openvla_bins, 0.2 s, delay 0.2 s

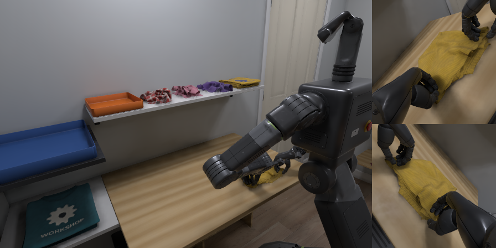R 542 269 1187, 4 94 35, -78 -19 59, 16, tips 15 32 124, 21 63 125, 4 63 125, -12 62 121, -28 64 110. L 354 316 1100, 4 93 36, 19 34 -92, 2, tips 16 -43 121, 21 -58 123, 4 -61 124, -13 -61 122, -28 -63 109. Base. Camera 1493, -5 -94 -35

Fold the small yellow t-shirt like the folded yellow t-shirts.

126 127 130 128 128 128 0 128 128 128 128 128 128 128 127 128 128 128 128 128 128 128 128 127 130 128 128 128 0 128 128 129 128 128 128 128 128 128 128 128 128 128 128 128 128 128 128
